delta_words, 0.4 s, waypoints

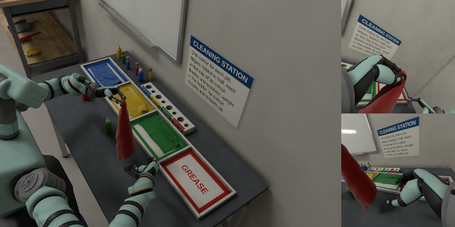R -49 870 640, -48 56 67, 81 -1 59, 44, tips 12 11 105, 18 68 106, 4 67 106. L -141 700 792, 62 17 -77, -78 1 -62, 0, tips 13 -39 103, 18 -45 106, 3 -38 103. Base. Camera 1066, 5 68 73, 100 -7 0

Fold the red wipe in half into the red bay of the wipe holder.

R right 0 close 1t500500500m500500500 L left 2 away 3 tipaway 6 tipleft 4t505468479i497526485m501507496
